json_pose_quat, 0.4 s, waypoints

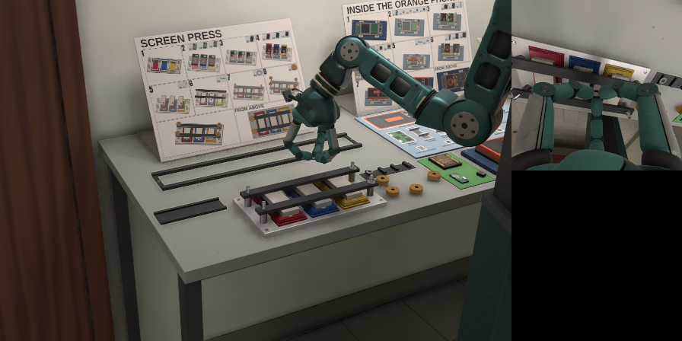R 305 296 944, 0 -1 -100, -2 -100 1, 9, tips 0 -14 136, 11 6 136, -11 6 136. Base. Camera -949 647 1596, 87 -16 -46, -17 -98 1
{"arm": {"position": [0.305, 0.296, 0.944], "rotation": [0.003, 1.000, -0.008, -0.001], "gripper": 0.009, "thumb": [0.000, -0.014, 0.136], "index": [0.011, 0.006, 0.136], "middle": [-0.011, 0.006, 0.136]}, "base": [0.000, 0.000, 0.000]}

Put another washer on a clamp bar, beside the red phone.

{"arm": {"position": [0.267, 0.410, 0.941], "rotation": [0.000, 1.000, -0.024, 0.003], "gripper": 0.000, "thumb": [0.000, -0.011, 0.134], "index": [0.008, 0.005, 0.134], "middle": [-0.008, 0.004, 0.133]}}
